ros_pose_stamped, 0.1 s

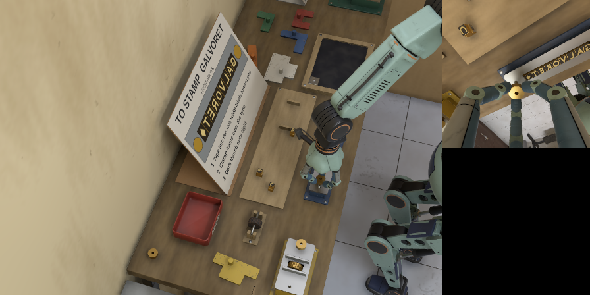R 293 312 73, -1 -1 -100, -75 -66 1, 20, tips 0 -17 146, 16 9 146, -16 9 146. Base. Camera 90 1174 1422, 29 -50 -81, -88 -48 -2
pose: {position: {x: 0.2928, y: 0.3122, z: 0.0735}, orientation: {x: 0.910, y: -0.414, z: -0.002, w: 0.005}}
gripper: {position: 0.0196}
thumb: {thumb_x: 0.0000, thumb_y: -0.0172, thumb_z: 0.1461}
index: {index_x: 0.0158, index_y: 0.0089, index_z: 0.1461}
middle: {middle_x: -0.0157, middle_y: 0.0090, middle_z: 0.1460}
base: {forward: 0.0000, left: 0.0000, turn_left: 0.000}

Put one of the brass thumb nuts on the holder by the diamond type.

pose: {position: {x: 0.2935, y: 0.3126, z: 0.0704}, orientation: {x: 0.915, y: -0.404, z: -0.001, w: 0.004}}
gripper: {position: 0.0051}
thumb: {thumb_x: 0.0000, thumb_y: -0.0053, thumb_z: 0.1402}
index: {index_x: 0.0016, index_y: 0.0002, index_z: 0.1380}
middle: {middle_x: -0.0018, middle_y: 0.0010, middle_z: 0.1381}
